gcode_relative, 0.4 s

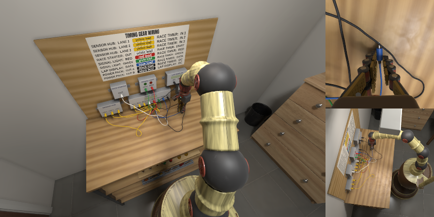R 599 -212 36, 0 0 -100, -98 -21 0, 12. Base. Head -22 48. Camera 52 160 779, 62 -25 -74, -37 -93 0

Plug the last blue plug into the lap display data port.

G91 G1 X-3.8 Y-6.6 Z69.3 A0.2 B0.1 C13.3 S0.0
